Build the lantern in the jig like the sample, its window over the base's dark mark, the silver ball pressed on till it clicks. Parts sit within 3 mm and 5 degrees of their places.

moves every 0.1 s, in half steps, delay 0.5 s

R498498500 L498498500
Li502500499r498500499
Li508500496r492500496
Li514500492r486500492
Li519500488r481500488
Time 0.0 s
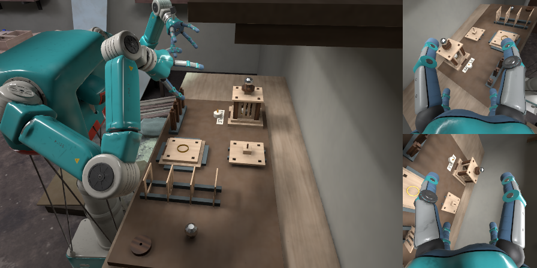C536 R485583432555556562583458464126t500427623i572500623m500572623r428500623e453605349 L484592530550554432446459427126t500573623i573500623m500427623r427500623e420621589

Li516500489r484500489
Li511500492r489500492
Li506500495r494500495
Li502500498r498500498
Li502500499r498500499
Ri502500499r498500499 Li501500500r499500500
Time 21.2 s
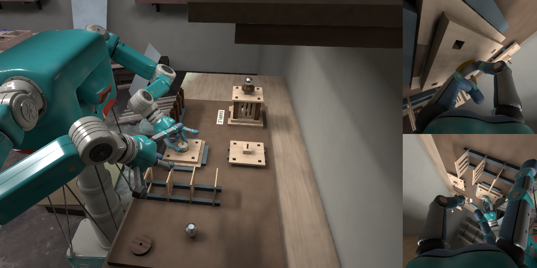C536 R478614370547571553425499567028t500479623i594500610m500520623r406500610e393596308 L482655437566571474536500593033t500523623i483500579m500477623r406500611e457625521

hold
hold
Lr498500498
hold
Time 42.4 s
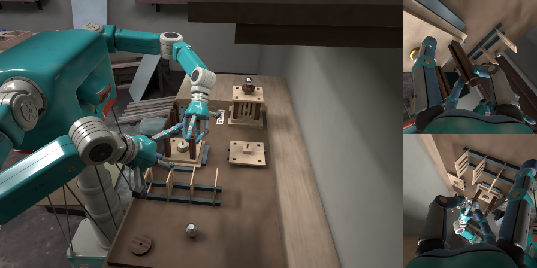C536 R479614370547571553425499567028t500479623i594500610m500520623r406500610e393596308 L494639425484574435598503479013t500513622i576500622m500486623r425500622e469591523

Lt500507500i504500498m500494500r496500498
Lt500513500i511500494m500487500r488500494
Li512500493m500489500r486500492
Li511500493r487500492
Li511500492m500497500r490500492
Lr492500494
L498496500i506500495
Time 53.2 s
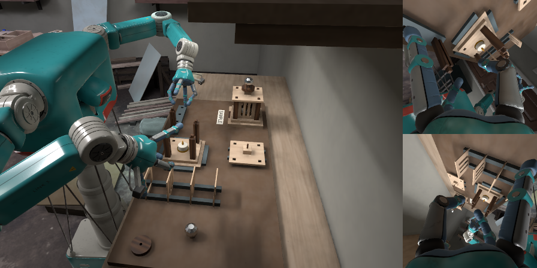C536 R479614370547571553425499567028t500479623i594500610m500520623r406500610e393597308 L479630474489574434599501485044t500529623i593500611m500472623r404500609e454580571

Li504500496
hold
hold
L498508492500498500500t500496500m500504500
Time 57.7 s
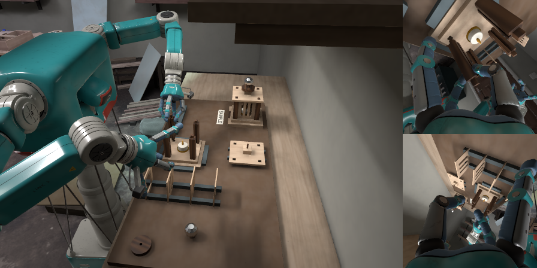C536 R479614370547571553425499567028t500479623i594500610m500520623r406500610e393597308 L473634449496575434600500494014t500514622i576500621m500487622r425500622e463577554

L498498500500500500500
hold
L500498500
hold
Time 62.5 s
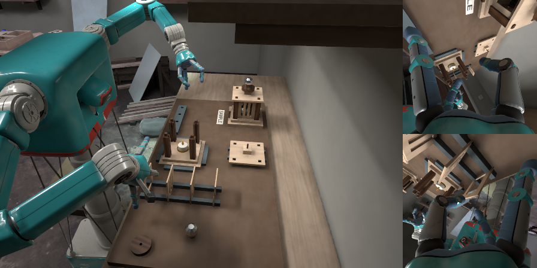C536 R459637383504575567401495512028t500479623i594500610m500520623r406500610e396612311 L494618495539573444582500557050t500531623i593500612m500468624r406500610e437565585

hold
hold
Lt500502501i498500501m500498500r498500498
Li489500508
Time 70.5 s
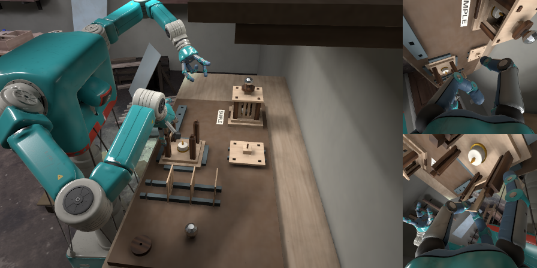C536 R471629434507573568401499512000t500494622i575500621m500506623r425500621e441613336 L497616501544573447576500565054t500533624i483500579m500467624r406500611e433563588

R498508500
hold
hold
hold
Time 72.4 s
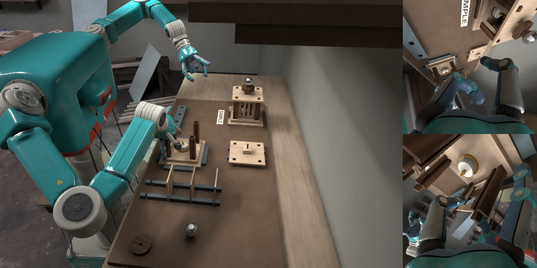C536 R471638434507574567401500511026t500480623i590500613m500520623r410500613e438619335 L497616501544573447576500565054t500533624i483500579m500467624r406500611e433563588

R498430449500500502500
R503440432
R507466409501500504500
R508488397
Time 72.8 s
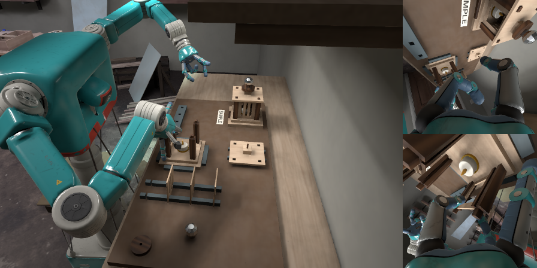C536 R471636433508574567401500512027t500480623i596500609m500520623r404500609e438618335 L497616501544573447576500565054t500533624i483500579m500467624r406500611e433563588

R507496391500500502500
R508498393500500502500
R510498394500500502500
R510506394500500502500
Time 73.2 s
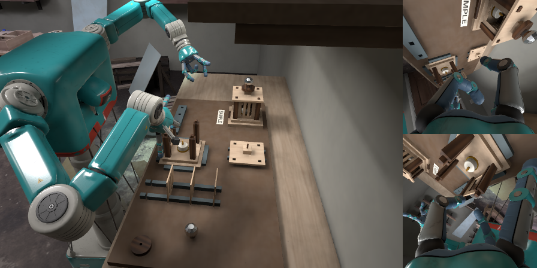C536 R472624421507574567401499512027t500480623i596500609m500520623r404500609e435609327 L497616502544573447576501565054t500533624i483500579m500467624r406500611e433563588

R508516397500500502500e451486479
R506534426500500502500e467496488
R503554473498500502500
R501558506
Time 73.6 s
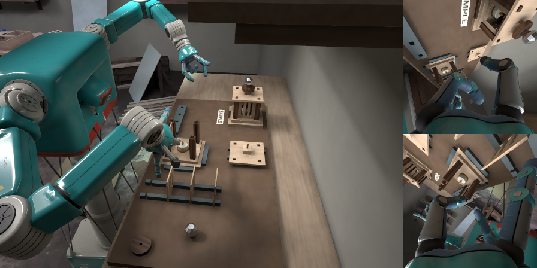C536 R474623397506573568401497512027t500480623i596500609m500520623r404500609e420605317 L497616501544573447576501565054t500533624i483500579m500467624r406500611e433563588

R501544516
R499524515500500500500
hold
R498500502
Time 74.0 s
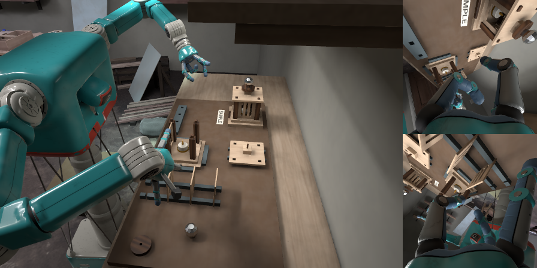C536 R476629378505573568401495512027t500480623i596500609m500520623r404500609e409603312 L497616501544573447576500565054t500533624i483500579m500467624r406500611e433563588

hold
hold
R499508506t500504500m500495500
R501520514
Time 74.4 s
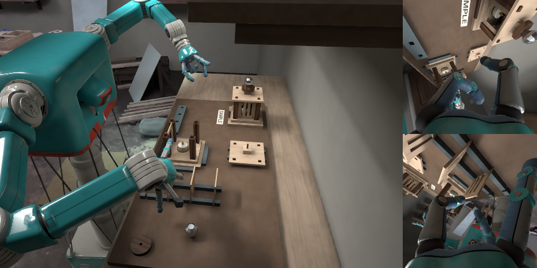C536 R476637381504573568401494512027t500480623i596500609m500520623r404500609e409608313 L497616501544573447576500565054t500533624i483500579m500467624r406500611e433563588

R501524518m500495500
R501524516498500498500t500504501m500495500
R498520513t500504501m500495500
R500514508t500504500m500495500
R499506506t500506500m500494500
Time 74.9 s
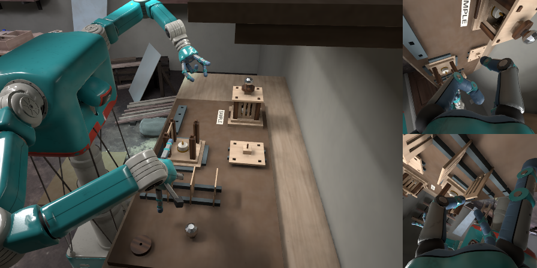C536 R476638382504573568401494512026t500480623i596500609m500520623r404500609e410609313 L497616501544573447576500565054t500533624i483500579m500467624r406500611e433563588

Rt500506500m500494500
Rt500505500m500494500
Rt500506500m500494500
Rm500496499
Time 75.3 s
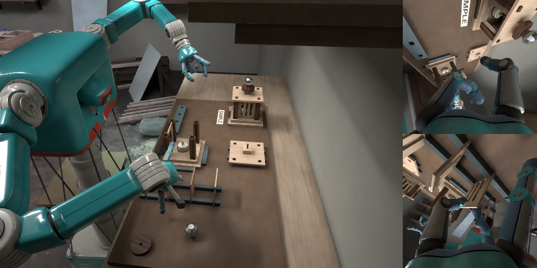C536 R476644385504574567401495512015t500485623i596500609m500514623r404500609e411612315 L497616501544573447576500565054t500533624i483500579m500467624r406500611e433563588

Rt500505497m500492495
Rt500508494i497500502m500486490r503500502
Rt500511491i494500505m500482487r506500505
Rt500511493i493500506m500484489r507500506
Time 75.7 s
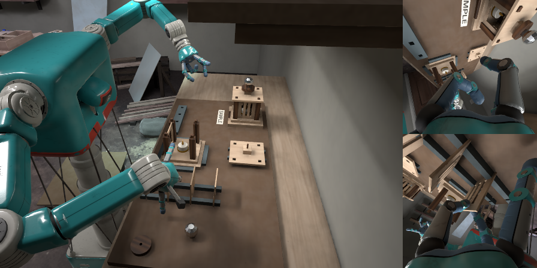C536 R476645386504574567401495512003t500492624i596500609m500508624r404500609e411613315 L497616501544573447576500565054t500533624i483500579m500467624r406500611e433563588

Rt500512493i494500504m500484490r506500504
R500492500i496500503r504500503
R500470500
R502444502i496500502r504500502
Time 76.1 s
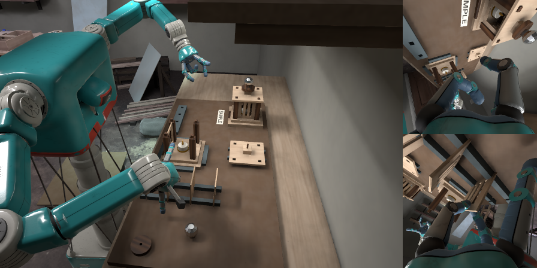C536 R476645386504574567401495512000t500493624i595500610m500506623r405500610e411613315 L497616501544573447576500565054t500533624i483500579m500467624r406500611e433563588

R504422509i498500501r502500501
R506404519500500498500
R507398525i497500502r503500502e538456505
R510400529e540460508
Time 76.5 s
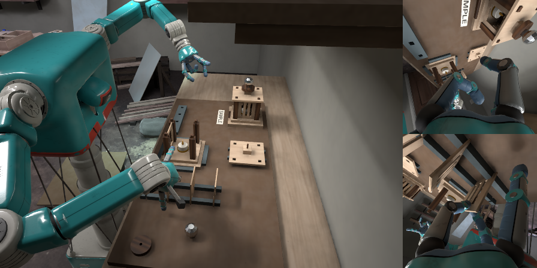C536 R476645386504574567401495512000t500494623i586500616m500506623r414500616e411613315 L497616501544573447576500565054t500533624i483500579m500467624r406500611e433563588

R511404537502500498500e548466517
R515410546e556468524
R520426563502500498500
R525444577i501500499r499500499
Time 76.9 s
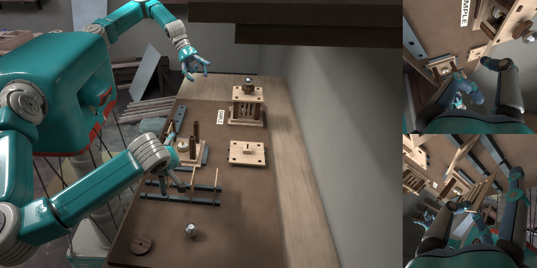C536 R478629388505574567401496512000t500494623i584500618m500506623r416500618e415607315 L497616501544573447576500565054t500533624i483500579m500467624r406500611e433563588

R531468588499500496500
R534488593
R533502597502500498500i498500501r502500501
R530512592502500498500
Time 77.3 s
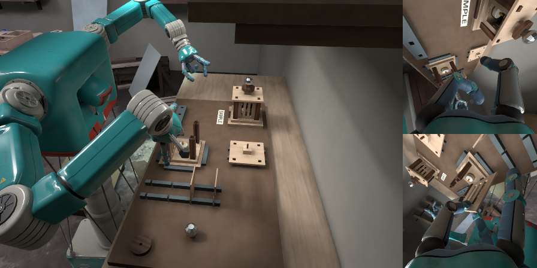C536 R481609396506574567401497512000t500494623i581500620m500506623r419500620e426598318 L497616501544573447576500565054t500533624i483500579m500467624r406500611e433563588

R525526575
R517534554
R507536527502502498500
R502530508
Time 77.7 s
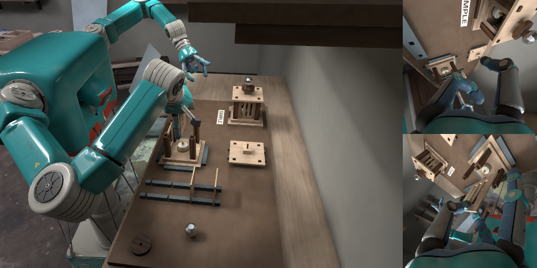C536 R488602414507574567401499512000t500494623i581500619m500506623r419500619e442596330 L497616501544573447576500565054t500533624i483500579m500467624r406500611e433563588

R498516500
hold
hold
R498498498
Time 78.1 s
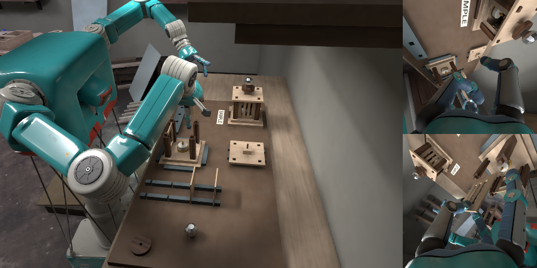C536 R493607431507574567401499512000t500494623i579500620m500506623r421500621e451599342 L497616502544573447576500565054t500533624i483500579m500467624r406500611e433563588

hold
hold
R498496498
hold
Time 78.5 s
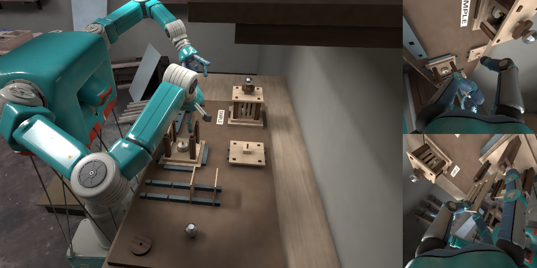C536 R494611432509573568401500512000t500494623i579500621m500506623r421500621e451601342 L497616501544573447576500565054t500533624i483500579m500467624r406500611e433563588

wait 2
R498498500
R500502498500498500500
R500506498
R498508500
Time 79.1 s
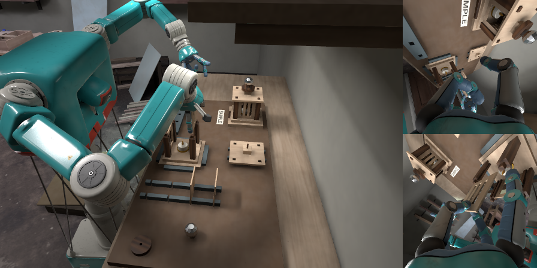C536 R494611432509573568401500512000t500494623i579500621m500506623r421500621e451601342 L497616501544573447576500565054t500533624i483500579m500467624r406500611e433563588

R498508500
R498508500
R498508500
R498508500
R498508500
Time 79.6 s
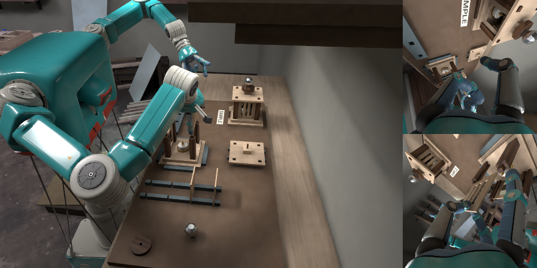C536 R494613431508573568401500512000t500494623i579500621m500506623r421500621e450602342 L497616501544573447576500565054t500533624i483500579m500467624r406500611e433563588

R498508500
R498508498
R498504498
hold
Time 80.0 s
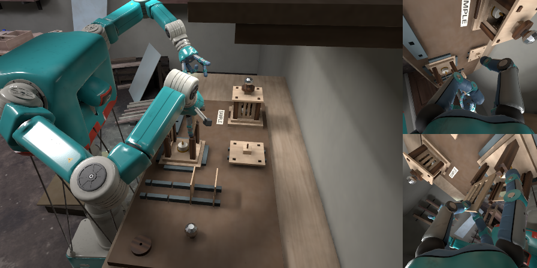C536 R494615432508573568401500511000t500494623i579500621m500506623r421500621e450603342 L497616501544573447576500565054t500533624i483500579m500467624r406500611e433563588

R498498500
hold
R498500500
R498516500e498504498
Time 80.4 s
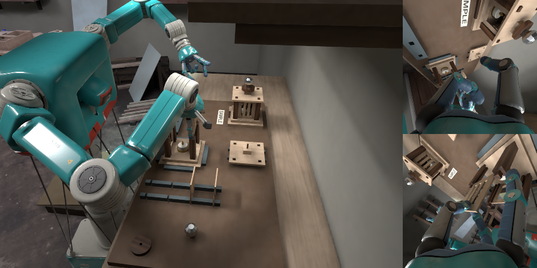C536 R494617431508573568401500511000t500494623i579500621m500506623r421500621e449605341 L497616501544573447576500565054t500533624i483500579m500467624r406500611e433563588

R498536500e493514497
R500548498
R500552500
R498552500
R498546500
R498534500
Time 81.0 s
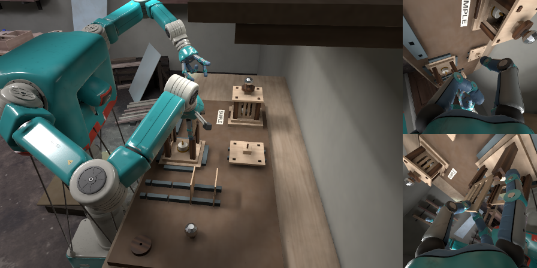C536 R494619432508573568401500511000t500494623i579500621m500506623r421500621e449605341 L497616501544573447576500565054t500533624i483500579m500467624r406500611e433563588

R498524500
R498516500
R498514500
R498508500
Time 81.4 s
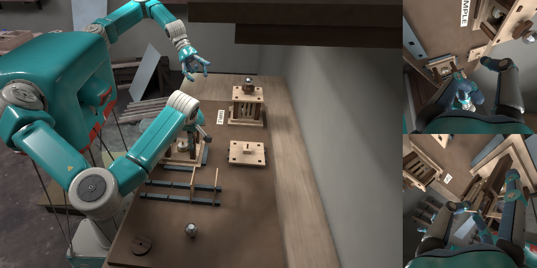C536 R494631432508573568401500511000t500494623i579500621m500506623r421500621e447611341 L497616501544573447576500565054t500533624i483500579m500467624r406500611e433563588

hold
hold
Rt500507496m500491495
Rt500501500m500499500
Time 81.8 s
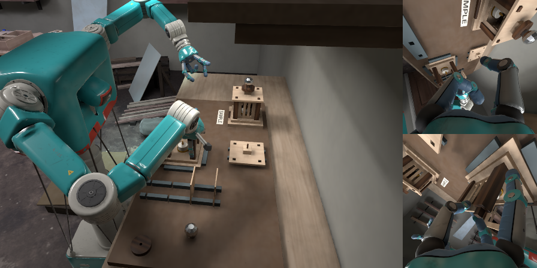C536 R494637432508573568401500511000t500494623i579500621m500506623r421500621e445615341 L497616501544573447576500565054t500533624i483500579m500467624r406500611e433563588

Rt500499500m500501500
Rt500497500m500502500
Rt500496499m500503499
Rt500493499i504500498m500508499r496500498
Rt500489500i510500494m500513500r490500494
Ri510500493r490500493
Ri508500494m500507501r492500494
Ri507500495r493500495
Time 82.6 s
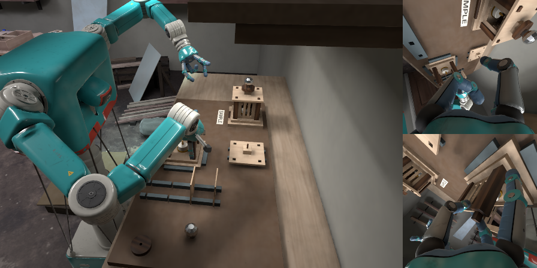C536 R494638432508573568401500511002t500492623i579500621m500508623r421500621e445615341 L497616501544573447576500565054t500533624i483500579m500467624r406500611e433563588

Rt500499500i508500494m500501500r492500494
hold
R497486493
R496462480
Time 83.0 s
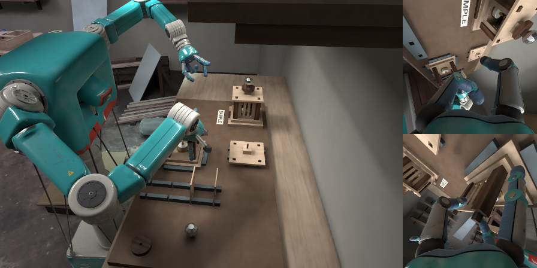C536 R494638432508573568401500511022t500482623i586500616m500518623r414500616e445615341 L497616501544573447576500565054t500533624i483500579m500467624r406500611e433563588

R496442466500500502500i501500499r499500499
R497432452
R498438435500500502500
R497460413r499500499
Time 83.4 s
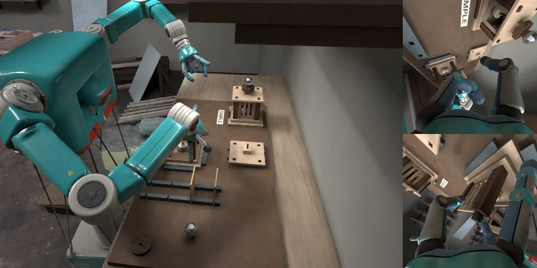C536 R494638432508573568401500511027t500480623i595500610m500520623r405500610e445615341 L497616501544573447576500565054t500533624i483500579m500467624r406500611e433563588

R498484396501500504500
R499494392
R499498392e450482455
R498500393500500502500
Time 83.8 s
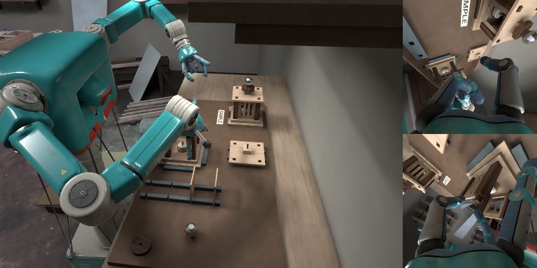C536 R493628425507573568401499512027t500480623i596500609m500520623r404500609e444610336 L497616501544573447576500565054t500533624i483500579m500467624r406500611e433563588

R498504393501500504500
R498514396
R501532420500500502500
R500552469
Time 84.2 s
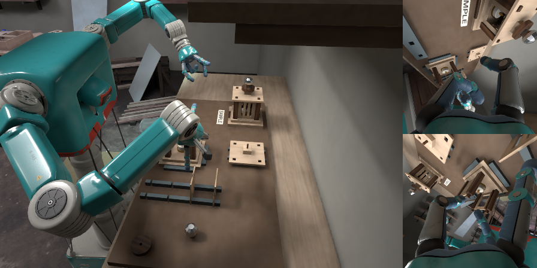C536 R493623404506573568401497512027t500480623i595500610m500520623r405500610e435606326 L497616501544573447576500565054t500533624i483500579m500467624r406500611e433563588

R499556506
R499544516
R499524515
R499510506
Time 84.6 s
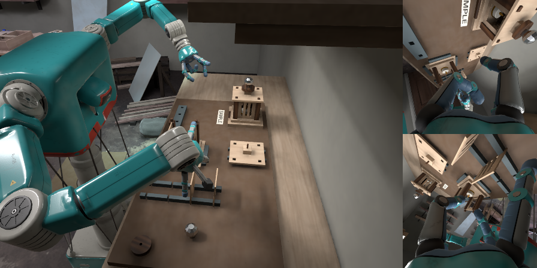C536 R493625381505573569401496512027t500480623i595500610m500520623r405500610e425603319 L497616501544573447576500565054t500533624i483500579m500467624r406500611e433563588

hold
hold
hold
R498508509t500505500m500495500
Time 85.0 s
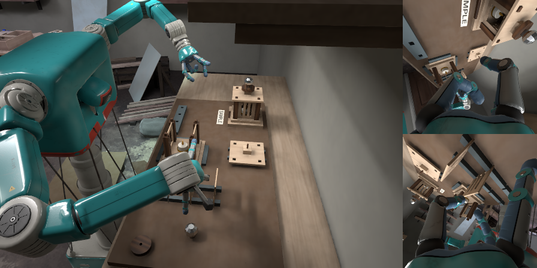C536 R494636378505572569401495512027t500480623i595500610m500520623r405500610e423609319 L497616501544573447576500565054t500533624i483500579m500467624r406500611e433563588

R499520515
R499526516m500495500
R499524516502500502500t500505500m500495500e503510506
R499518515t500505500m500495500
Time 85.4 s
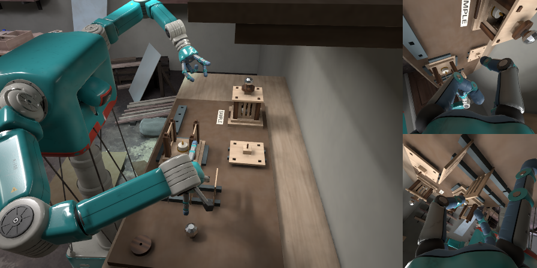C536 R494637379505572569401495512027t500480623i595500610m500520623r405500610e423609320 L497616501544573447576500565054t500533624i483500579m500467624r406500611e433563588

R500512510m500495500
R499506506t500505500m500494500
Rt500505500m500494500
Rt500505500m500494500
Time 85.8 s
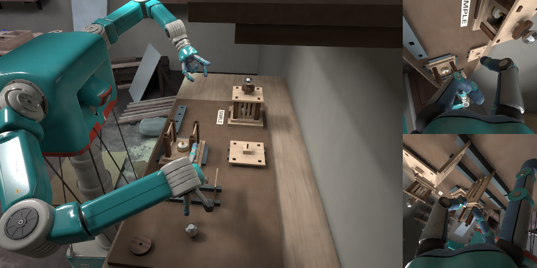C536 R494642382504572569401495512018t500484623i595500610m500516623r405500610e423612321 L497616501544573447576500565054t500533624i483500579m500467624r406500611e433563588

Rt500505500m500494499
Rt500502500m500497499
Rt500504497i501500499m500492495r499500499
Rt500508494i498500502m500486491r502500502
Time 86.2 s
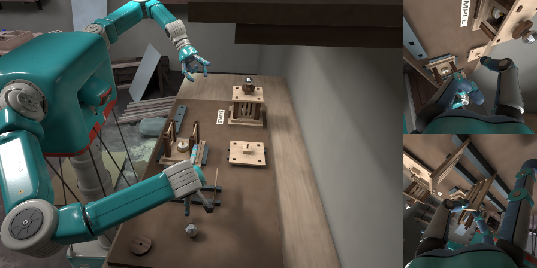C536 R494645384504572570401494512007t500490623i595500610m500510624r405500610e424613321 L497616501544573447576500565054t500533624i483500579m500467624r406500611e433563588

Rt500511492i495500504m500482488r505500504
Ri493500505m500484490r507500505
Ri494500505r506500505
R498492500i494500504r506500504
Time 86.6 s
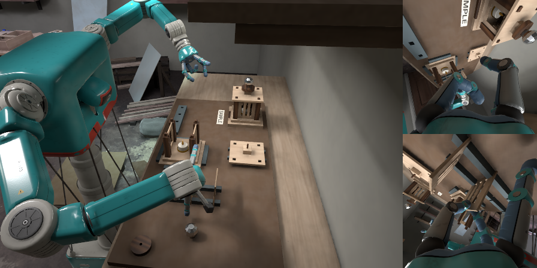C536 R494645384504572570401494512001t500493624i595500610m500508624r405500610e424613321 L497616501544573447576500565054t500533624i483500579m500467624r406500611e433563588

R498468502t500510494i494500504r506500504
R497442505500504498500
R491440518500518498500i495500503r505500503
R485452529500532498500
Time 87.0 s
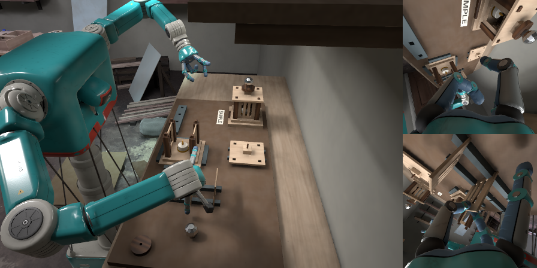C536 R494645384504572569401494512000t500494622i589500614m500506623r411500614e424613321 L497616501544573447576500565054t500533624i483500579m500467624r406500611e433563588

R483464536500538500500
R483468536500538500500i497500501r503500501
R483470536500538498500
R483472538500538498500
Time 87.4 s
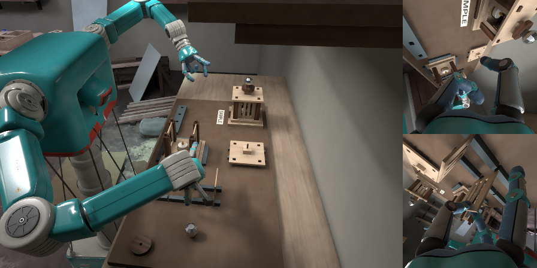C536 R494637385507572569401495515000t500494622i584500618m500506623r416500618e424611321 L497616501544573447576501565054t500533624i483500579m500467624r406500611e433563588

R483470538500538498500i496500502r504500502
R483470536500540500500
R483472536500540500500
R485472538500538500500
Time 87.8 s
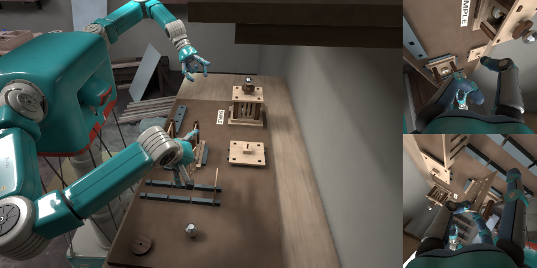C536 R491630392526572564409496541000t500494622i580500620m500506623r420500620e420606317 L497616501544573447576500565054t500533624i483500579m500467624r406500611e433563588

R485472538500538500500
R485470538500540498500
R483470538502540498500
R483470538502540500500
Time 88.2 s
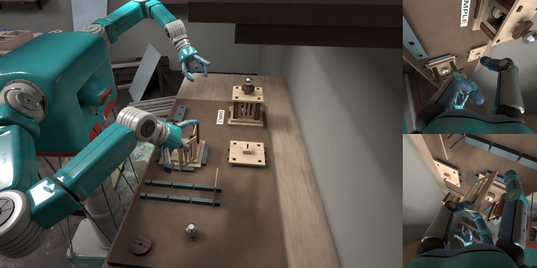C536 R488624400544573553425497566000t500494622i576500622m500506623r424500622e420601316 L497616501544573447576500565054t500533624i483500579m500467624r406500611e433563588

R483470536500538500500
R485470538500538498500
R485472538500538498500e575474581
R483472538500538500500e569450582
